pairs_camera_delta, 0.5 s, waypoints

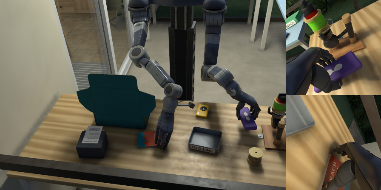R 102 209 1388, -22 75 62, -8 62 -78, 96, tips 10 -11 123, 21 106 124, 4 108 124, -13 106 120, -27 101 104. L 493 106 1369, 8 89 46, -100 5 9, 51, tips 16 -15 124, 21 -81 125, 4 -80 125, -13 -80 122, -28 -79 109. Camera 1030, -9 -79 -60

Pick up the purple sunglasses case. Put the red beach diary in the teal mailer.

R: position x=-3 y=+2 z=+2 rotation rx=-0.3 ry=-0.1 rz=+0.4 thumb thumb_x=+10 thumb_y=-9 thumb_z=-4 index index_x=+0 index_y=+5 index_z=-2 middle middle_x=+0 middle_y=+2 middle_z=-1 ring ring_x=+0 ring_y=+4 ring_z=-1 little little_x=+0 little_y=+4 little_z=-3 | L: position x=+0 y=+0 z=+0 grip=-14 thumb thumb_x=+0 thumb_y=-17 thumb_z=-3 index index_x=+0 index_y=+9 index_z=-1 middle middle_x=+0 middle_y=+6 middle_z=-1 ring ring_x=+0 ring_y=+2 ring_z=+0 little little_x=+0 little_y=+1 little_z=+0
